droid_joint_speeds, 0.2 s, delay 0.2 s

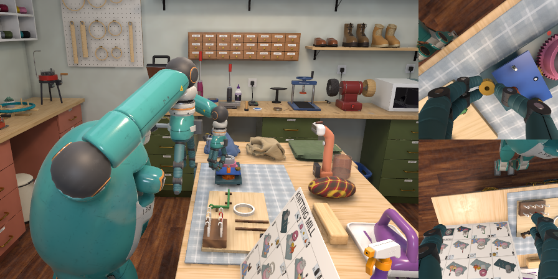R joints 119 88 -59 117 130 -112 -23, 307 -257 1218, 0 0 -100, 0 100 0, 126, tips 0 -75 146, 12 74 147, -12 74 147. L joints 87 105 -77 123 -77 78 93, 351 387 977, -1 -1 -100, 55 84 -2, 17, tips 0 17 145, 12 -17 146, -12 -16 146. Torso joints 468. Base. Camera 435 -990 1540, -9 95 -30, 100 9 1

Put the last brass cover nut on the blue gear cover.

[0.00, 0.00, 0.00, 0.00, 0.00, 0.00, 0.00, 0.00, 0.000, 0.000, 0.000, 0.000, 0.000, 0.000, 0.000, 0.000, 0.000, -0.08, 0.15, 0.06, -0.17, 0.09, 0.02, 1.27, 0.99, 0.000, 0.000, 0.000, 0.000, 0.000, 0.000, 0.000, 0.000, 0.000, 0.000, 0.000, 0.000, 0.00]
